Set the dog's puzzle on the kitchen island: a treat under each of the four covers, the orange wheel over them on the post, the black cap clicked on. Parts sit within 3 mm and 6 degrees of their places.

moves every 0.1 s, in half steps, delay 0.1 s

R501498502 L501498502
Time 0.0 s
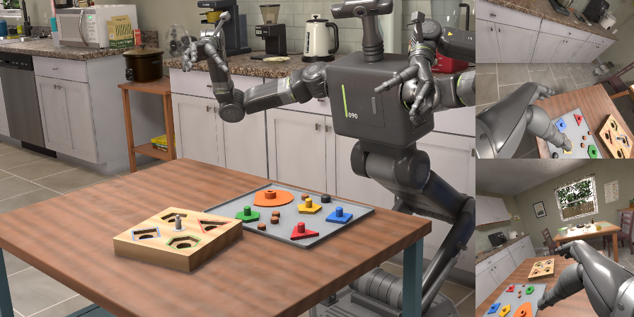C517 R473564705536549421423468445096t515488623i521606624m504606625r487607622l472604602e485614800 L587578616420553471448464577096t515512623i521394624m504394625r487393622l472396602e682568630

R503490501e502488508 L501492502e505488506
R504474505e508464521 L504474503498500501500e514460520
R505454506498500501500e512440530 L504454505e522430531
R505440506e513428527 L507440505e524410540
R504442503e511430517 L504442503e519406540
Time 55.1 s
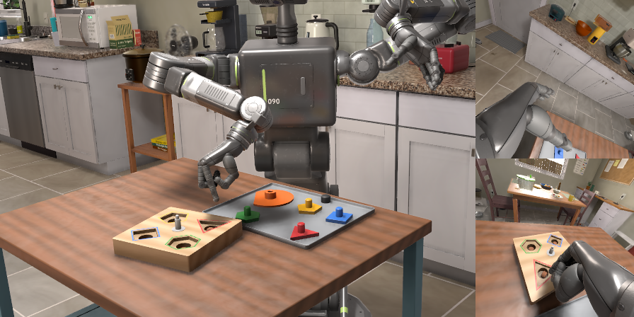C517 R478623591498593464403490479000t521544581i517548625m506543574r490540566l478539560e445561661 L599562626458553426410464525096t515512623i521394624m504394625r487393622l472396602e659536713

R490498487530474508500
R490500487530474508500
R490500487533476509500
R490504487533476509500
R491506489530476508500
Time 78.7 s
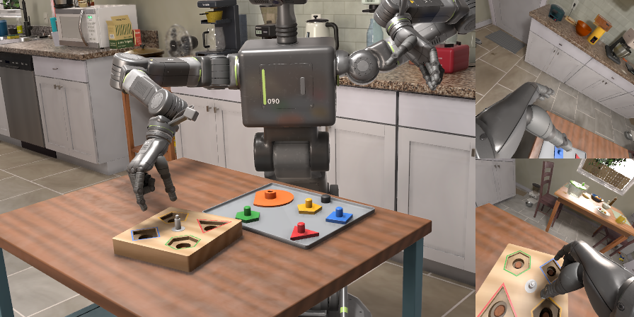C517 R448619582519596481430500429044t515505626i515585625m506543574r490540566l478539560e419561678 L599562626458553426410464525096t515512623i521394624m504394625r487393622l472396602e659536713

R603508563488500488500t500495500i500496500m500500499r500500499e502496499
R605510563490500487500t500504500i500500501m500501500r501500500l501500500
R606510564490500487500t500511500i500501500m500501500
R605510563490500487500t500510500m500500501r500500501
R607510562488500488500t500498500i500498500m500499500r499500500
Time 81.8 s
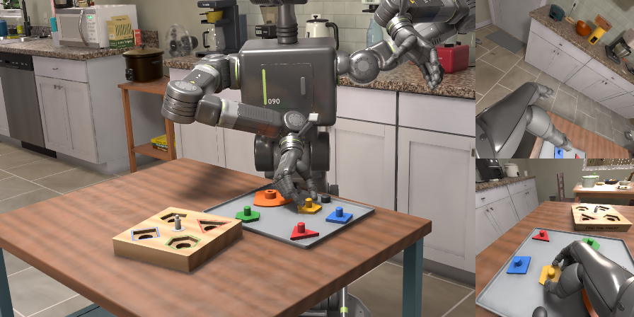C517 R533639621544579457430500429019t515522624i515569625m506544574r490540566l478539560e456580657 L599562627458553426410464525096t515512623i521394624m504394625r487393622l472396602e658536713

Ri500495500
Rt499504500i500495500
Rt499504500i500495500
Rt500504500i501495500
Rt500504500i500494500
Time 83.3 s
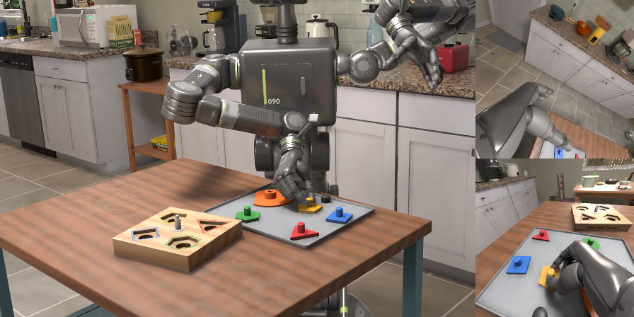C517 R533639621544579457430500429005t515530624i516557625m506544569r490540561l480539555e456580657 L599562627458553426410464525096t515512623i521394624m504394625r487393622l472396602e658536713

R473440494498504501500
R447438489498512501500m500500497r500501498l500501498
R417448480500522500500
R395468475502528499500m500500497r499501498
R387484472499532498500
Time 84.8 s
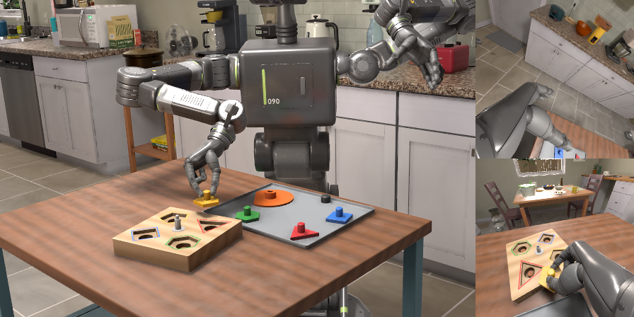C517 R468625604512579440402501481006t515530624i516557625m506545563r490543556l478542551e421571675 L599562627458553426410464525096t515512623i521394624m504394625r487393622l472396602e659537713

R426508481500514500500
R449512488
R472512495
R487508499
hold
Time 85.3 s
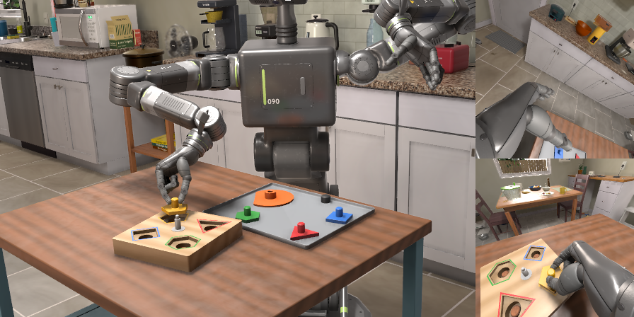C517 R452627600506579439400501492006t515530624i516557625m506545563r490543556l478542551e416571679 L599562627458553426410464525096t515512623i521394624m504394625r487393622l472396602e659537713

hold
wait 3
R502498499
hold
hold
hold
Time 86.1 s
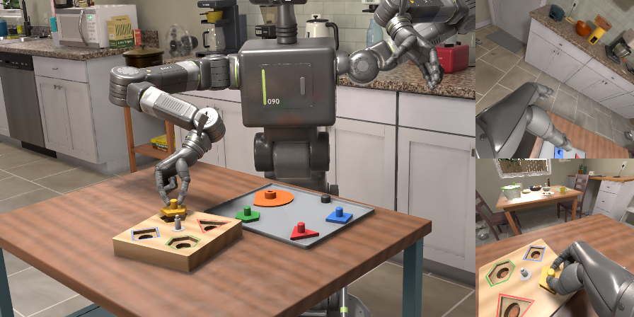C517 R452627600505579438400500492006t515530624i516557625m506545563r490543556l478542551e416571679 L599562627458553426410464525096t515512623i521394624m504394625r487393622l472396602e659537713

R495508502501502497500
R493516503502504495500
R493518503
R496514502
R498512501502500499500
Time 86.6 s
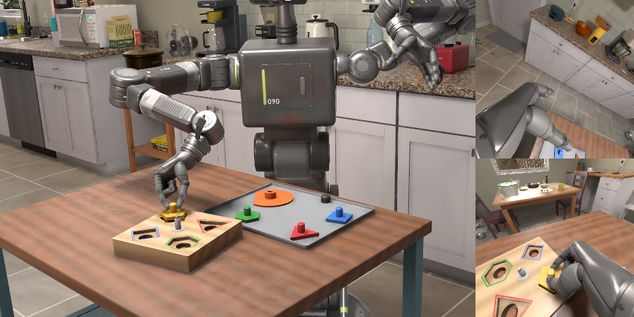C517 R451630600506579439400503493006t515530624i516557625m506545563r490543556l478542551e416573679 L599562627458553426410464525096t515512623i521394624m504394625r487393622l472396602e659537713

R500512500
R500508500t502512497i501490497
R499506503
R499504503
hold
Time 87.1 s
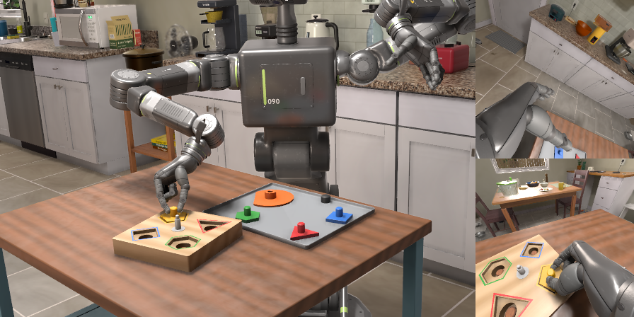C517 R451632600506579440400503493006t515529624i516556625m506545563r490543556l478542551e416574679 L599562627458553426410464525096t515512623i521394624m504394625r487393622l472396602e659537713

hold
hold
hold
R498498501t501506498i501495498
R498500501t500499500i500499500
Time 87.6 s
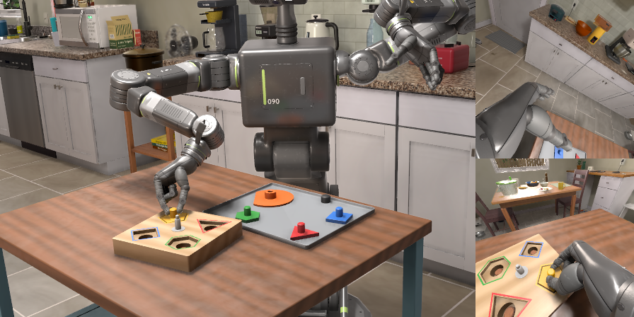C517 R451633600506580440400503493006t515530624i516557626m506545563r490543556l478542551e416574679 L599562627458553426410464525096t515512623i521394624m504394625r487393622l472396602e659537713

R498498501i500501500
R500496500t500498500i500501500
R503484501t500498500i500502500
R510472502t500498500i499503500
R530466504500498500500t500493500i499511500m500498503r500498504l500499503
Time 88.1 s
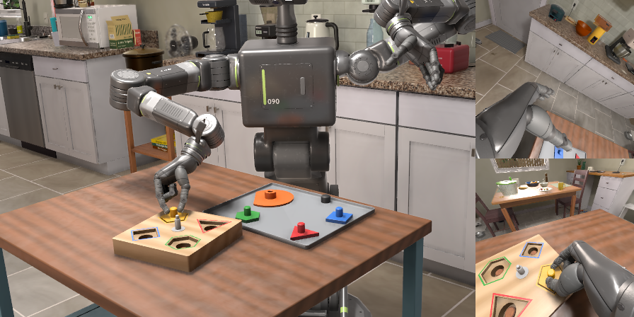C517 R451631600506579440400503494010t515527624i516559626m506545563r490543556l478542551e416574679 L599562627458553426410464525096t515512623i521394624m504394625r487393622l472396602e659537713

R556468508500494500500t500488500i499516499m500499504r500499503
R583478509498488501500t500484500i500519499m500499508r500498507l501498506
R600486512497480499500i500514500m500501505r500500504l501499503
R609494513497474499500t500494500m500500506r500500504l501498503
R609498513498470501500t500499500m500500504r500500502l501499503
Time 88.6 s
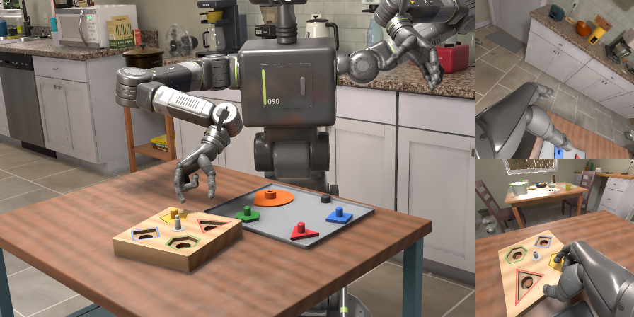C517 R468626602512579440401503484037t515511624i515581625m506544570r490541562l478540556e422572674 L599562627458553426410464525096t515512623i521394624m504394625r487393622l472396602e659537713

R611500512498470501500t500501500r500500502
R611500512497468499500r500500502e551498466
R611500512497470499500m500500501l500500501
R611500512497470499500r500499501
R611502512498470501500r500499501
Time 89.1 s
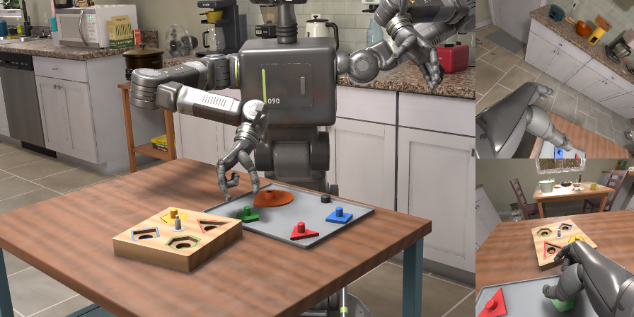C517 R496626604526578443408502460037t515511624i515582626m506544574r490541565l479539559e433571666 L599562627458553426410464525096t515512623i521394624m504394625r487393622l472396602e659536713

R608500511497470499500
R608500511497470499500
R611500512497470499500
R609500513496470502500
R604500512497472499500
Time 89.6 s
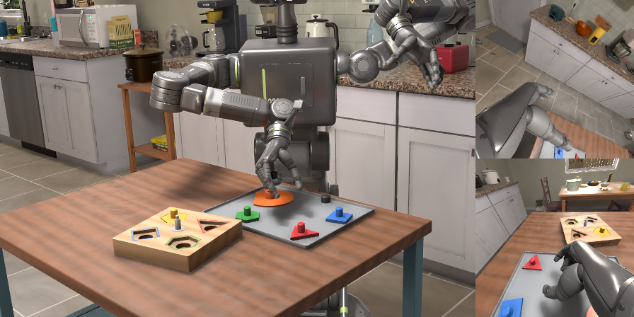C517 R523627607540577450421501439037t515511624i515582626m506544574r490540566l479539559e448573659 L599562627458553426410464525096t515512623i521394624m504394625r487393622l472396602e659536713

R592504509497478499500
R578508509499486498500
R553512507
R533512505500496500500
R514508502
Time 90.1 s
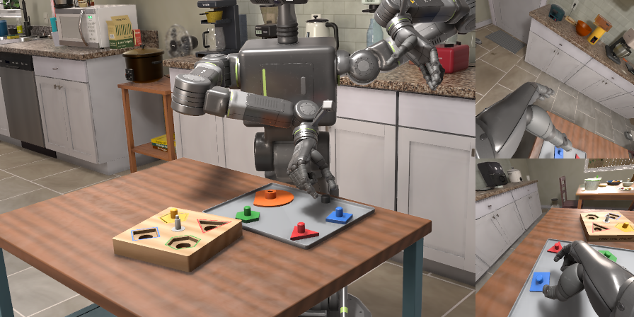C517 R543629609546576455430500429037t515511624i515582626m506544574r490540566l479539559e462575655 L599562627458553426410464525096t515512623i521394624m504394625r487393622l472396602e658536713

hold
hold
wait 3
R496498500
hold
hold
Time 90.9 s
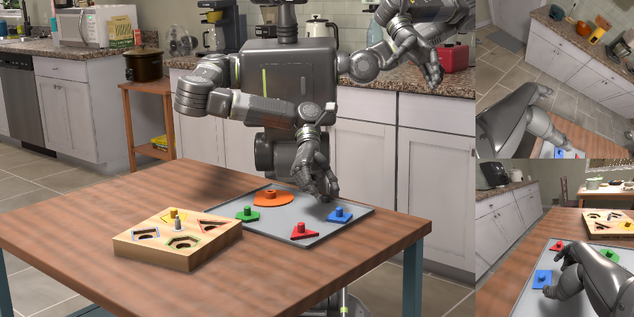C517 R544630609546576455430500428037t515511624i515582626m506544574r490540566l479539559e464576655 L599562627458553426410464525096t515512623i521394624m504394625r487393622l472396602e658536713

hold
R504506498t500503500i500498500
R509514491t500505500i500496500
R518526486500502500500i500496500
R522532481t500504500i500495500
R521532484t500504500i500495500
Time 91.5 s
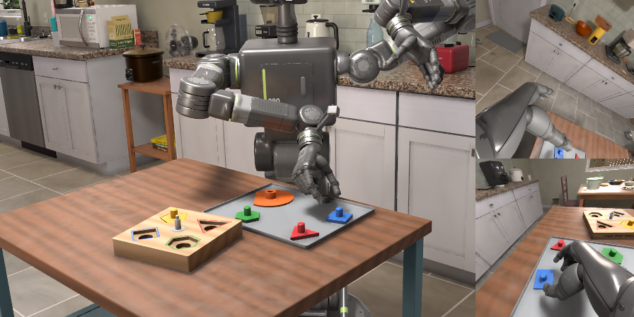C517 R545632607546576455430500428031t515515624i515579626m506544574r490540566l479539559e466577655 L599562627458553426410464525096t515512623i521394624m504394625r487393622l472396602e658536713

R515526485i500494500e521530502
R508520490t500504500i500494500e510530502
R506514493t500504500i500494500e508530503
Rt500504500i500494500e505520502
R502500499t500504500i500494500
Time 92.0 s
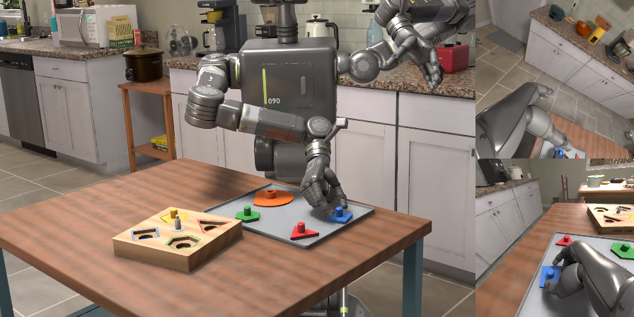C517 R549639604546577455430500429022t515520624i515571626m507544574r490540566l479539559e470584655 L599563627458553426410464525096t515512623i521394624m504394625r487393622l472396602e658536712

Rt500504500i500494500
Rt500504500i500494500
Rt500504500i501493500
Rt500505500i501493500
Rt500505500i501493500
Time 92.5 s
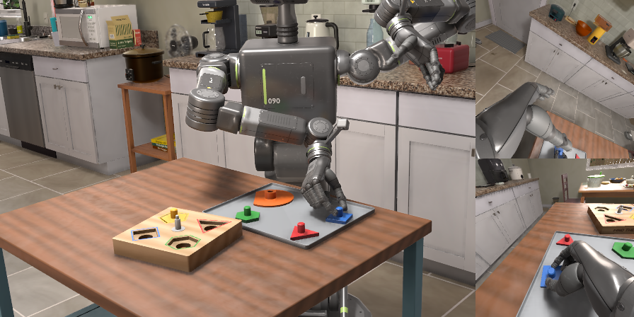C517 R550639604546577455430500429011t515526624i515562626m507544574r490540566l479539559e470585655 L599562627458553426410464525096t515512623i521394624m504394625r487393622l472396602e658536713

Rt500505500i501493500
Rt500502499i500496498
Rt500507498i501492497m500500498r500500499l500501499
Rt501512496i502489495m500500497r500500497l501500497
Rt501513497m500500497
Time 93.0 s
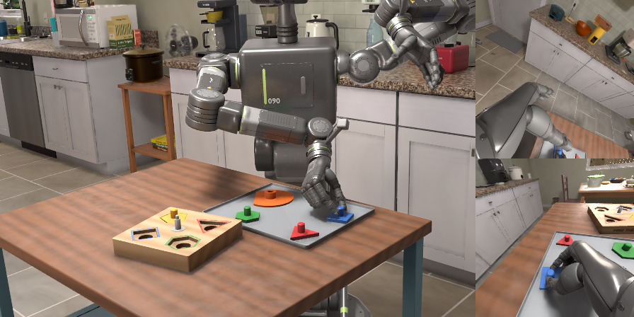C517 R550639604546576455430500429007t515528625i516556626m507544574r490540566l479539559e470585655 L599562627458553426410464525096t515512623i521394624m504394625r487393622l472396602e658536713

Rt501513497i502488496m500500497r500500497l501501497
Rm500500497r500500497l501501497
Rm500500497
R498490501i502487495m500500497r500500497l500500498
R498476501
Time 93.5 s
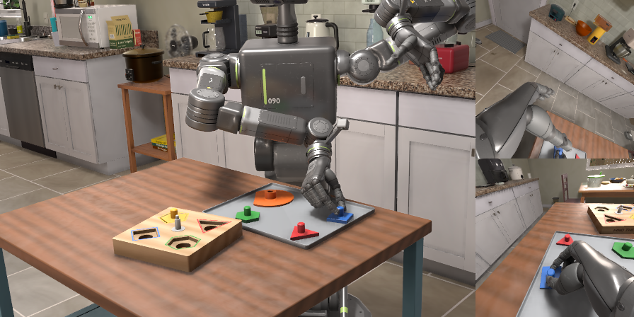C517 R550639604546577455430500429005t515530624i516557626m507544569r490540561l479540554e470585655 L599562627458553426410464525096t515512623i521394624m504394625r487393622l472396602e658536713

R496454502m500500497r500501497l500500498
R496432502500502500500
R484414498500506500500i502488496m500500497r500501498l500501498
R466404493500514500500
R437414487500520500500m500501498r499501499
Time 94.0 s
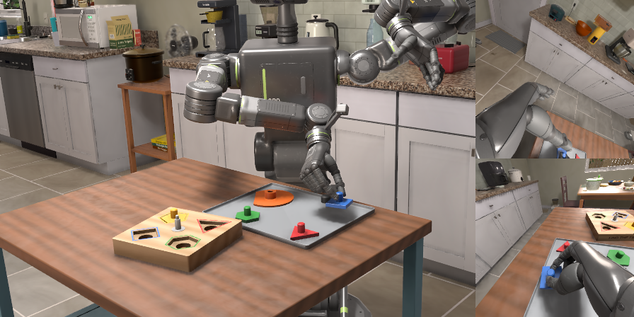C517 R549628604545577454429500430006t515529624i516556626m507544565r490541558l479540552e469579655 L599562627458553426410464525096t515512623i521394624m504394625r487393622l472396602e658536713

R413436482500522500500
R394464478500524500500
R386484476500526500500t502512497r500501499l500501500
R386496475500526500500
R386500475500526500500
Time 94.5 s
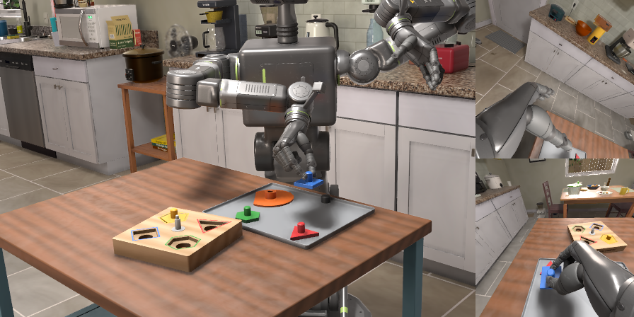C517 R528614599536577447417500444006t515529624i517556626m507545563r490542557l478541551e456571656 L599562627458553426410464525096t515512623i521394624m504394625r487393622l472396602e658536713

R384500475500526500500
R384498475500526500500
R384498475500526500500
R384498475500526500500
R384498475500526500500
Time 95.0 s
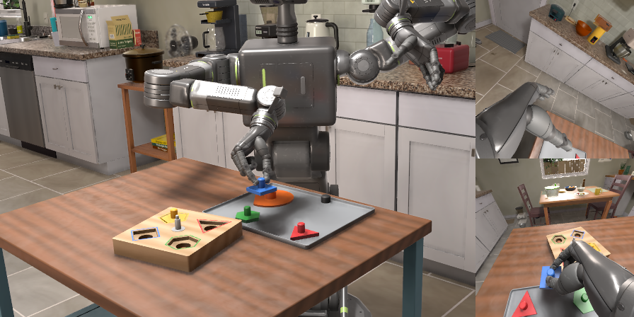C517 R500615592524577440407500463006t515529624i517556626m507545563r490543556l478542551e442571662 L599562626458553426410464525096t515512623i521394624m504394625r487393622l472396602e659536713

R385498473500526500500
R386498475498524501500
R386498475498524501500
R384500475500526500500
R386502475500526500500
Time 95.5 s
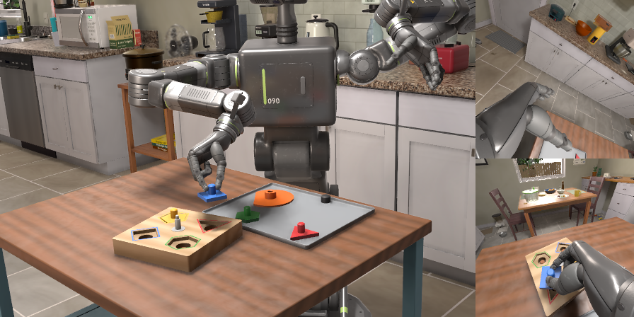C517 R472614586511576436401500483006t515529624i517556626m507545563r490543556l478542551e431571668 L599562626458553426410464525096t515512623i521394624m504394625r487393622l472396602e659536713

R386510475500526500500
R390524475500524500500
R402538478500520500500
R421548485500514500500
R445548490
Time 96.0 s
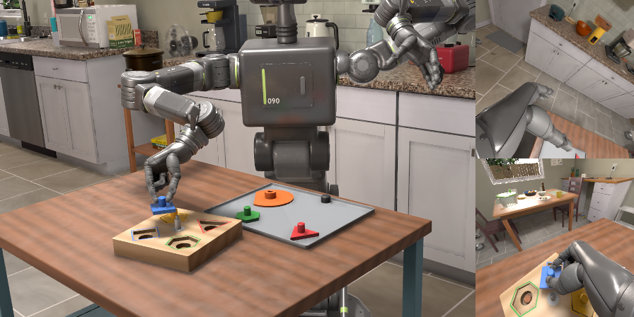C517 R446619579498577436400500503006t515529624i517556626m507545563r490543556l478542551e425574671 L599562626458553426410464525096t515512623i521394624m504394625r487393622l472396602e659536713

R466538493
R481524497
R492510501
hold
hold
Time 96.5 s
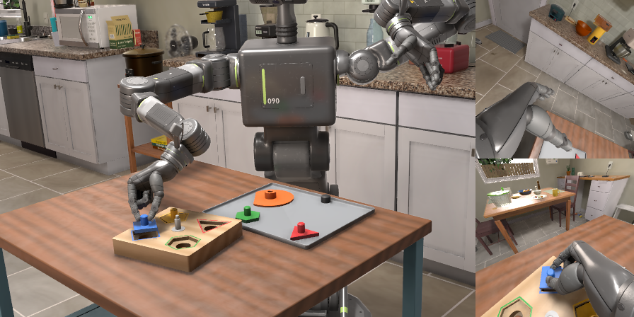C517 R437627577497577436400500506006t515529624i517556626m507545563r490543556l478542551e424578672 L599562626458553426410464525096t515512623i521394624m504394625r487393622l472396602e659536713

hold
hold
R501498502
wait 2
R499506503
R499514503501498497500
R496518502
R496514502
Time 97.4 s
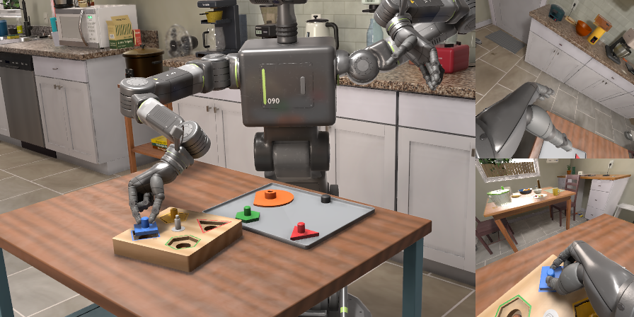C517 R438629578498577436400501505006t515529624i517556626m507545563r490543556l478542551e424578672 L599562626458553426410464525096t515512623i521394624m504394625r487393622l472396602e659536713

R498510501t502513497
R501508502
R499508503
R499506503
R501506502
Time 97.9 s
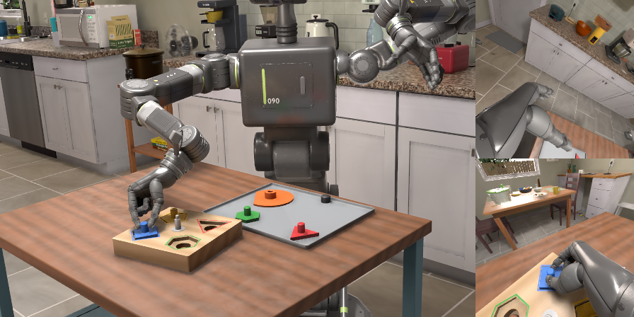C517 R437632578498577436400501505005t517531624i517557626m507545563r490543556l478542551e424580673 L599562626458553426410464525096t515512623i521394624m504394625r487393622l472396602e659536713

hold
hold
hold
Rt501508498i501490497
Rt500503499i500497499
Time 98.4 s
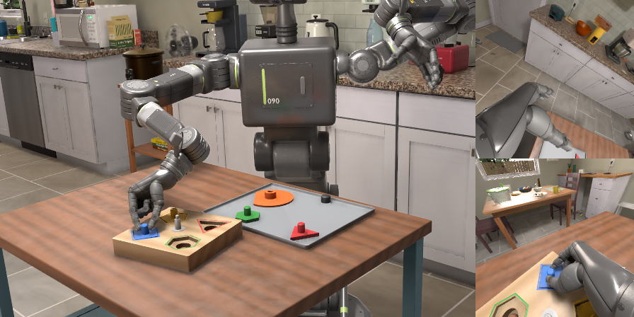C517 R437633578498577436400501505006t516530625i517557626m507545563r490543556l478542551e424580672 L599562626458553426410464525096t515512623i521394624m504394625r487393622l472396602e659536713

Rt500499500i500501500
R498494501t500499500i500501500
R501482502t500498500i500502500
R503466503t501498500i500502500
R524452505500498500500t500495500i499506499m500500502r500499501l500499501
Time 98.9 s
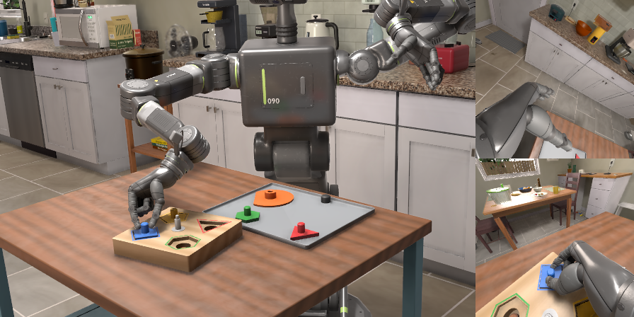C517 R438631578498577436400502505009t516528625i516560627m507545563r490543556l478542551e424580672 L599562626458553426410464525096t515512623i521394624m504394625r487393622l472396602e659536713

R548446509500496500500t500490500i499512499m500501504r500499504l500500503
R581458514500488500500t499486500i499516499m500499507l500499504
R602472518500484500500t499484500i499517500m500499504r500499507l501497504
R616488518500478500500t500490500m500498506r500499505l501498505
R618494519498478501500t500496500i500506500r500499505
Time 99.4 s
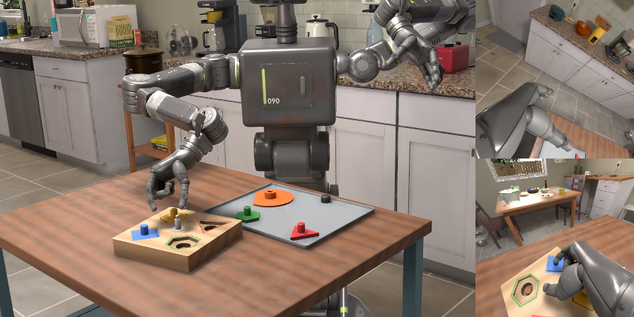C517 R454622580503577436400501497035t515512625i515579626m507544569r490541562l478539556e427575670 L599562626458553426410464525096t515512623i521394624m504394625r487393622l472396602e659536713

R618498519498478501500t500501500m500500504r500500502
R618500519498478501500l500500502
R618498519500476500500r500500501
R616498518499476498500
R616498520499476498500
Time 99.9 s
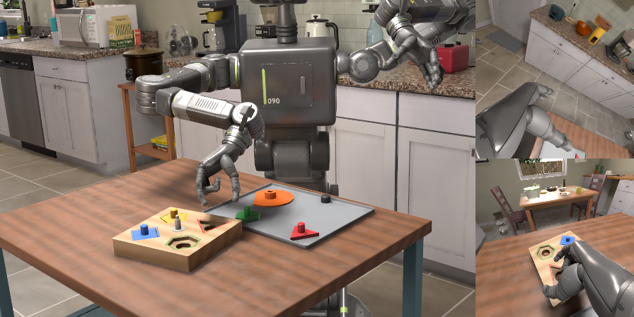C517 R483622584514577437402501478037t515511625i515582626m507544574r490540566l478539560e436575664 L599562626458553426410464525096t515512623i521394624m504394625r487393622l472396602e659536713

R616500520498478501500
R616504520498478501500
R613510517498478501500
R599522515499482498500
R580530512499488498500
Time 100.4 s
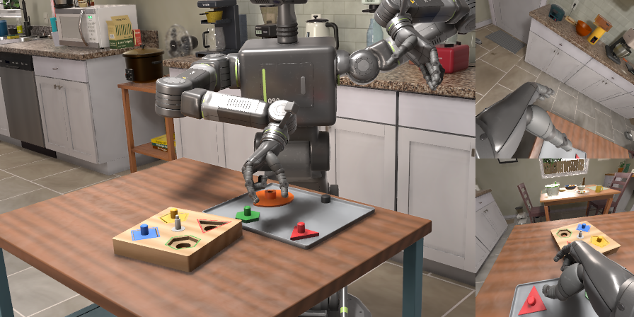C517 R512623589525576440408500461037t515511625i515582626m507544574r490540566l478539560e450577658 L599562626458553426410464525096t515512623i521394624m504394625r487393622l472396602e659536713

R552532509500494500500
R530528508
R511516504
hold
R498498501
